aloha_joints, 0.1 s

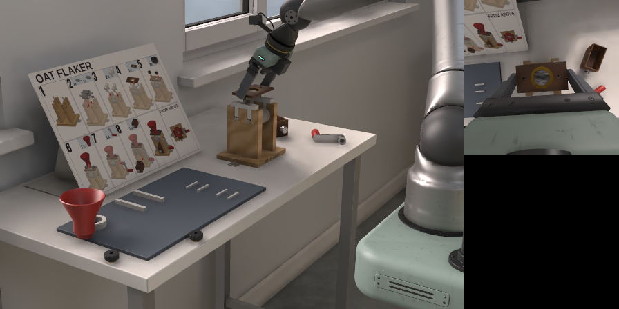R joints 74 44 69 101 -51 39 -168, 603 -230 175, 50 0 -87, 0 -100 0, 103. Torso joints 514. Camera -352 1343 647, 51 -79 -33, -84 -55 1
[1.294, 0.763, 1.206, 1.759, -0.887, 0.672, -2.929, 0.94, 0.514]

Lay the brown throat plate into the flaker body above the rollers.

[1.299, 0.784, 1.220, 1.764, -0.924, 0.676, -2.907, 0.89, 0.515]
